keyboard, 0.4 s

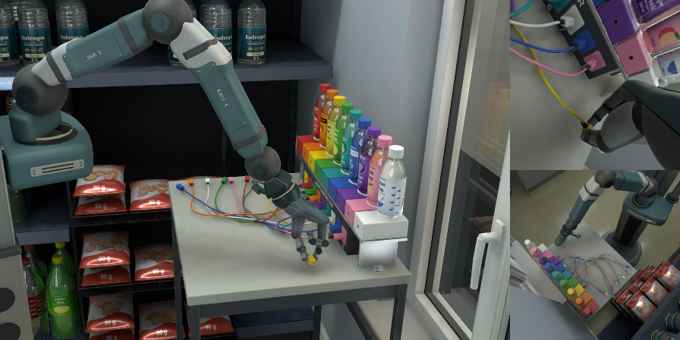R 133 714 1202, 1 95 -31, 97 6 22, 0, tips 15 36 124, 16 58 125, 6 44 69. Base. Camera 752, 1 39 92, 100 -1 0

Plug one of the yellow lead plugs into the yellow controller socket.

> a26 r49 w51 k5 q13 j5 thumb 0 -1 1 index -1 1 0 middle 0 0 -4
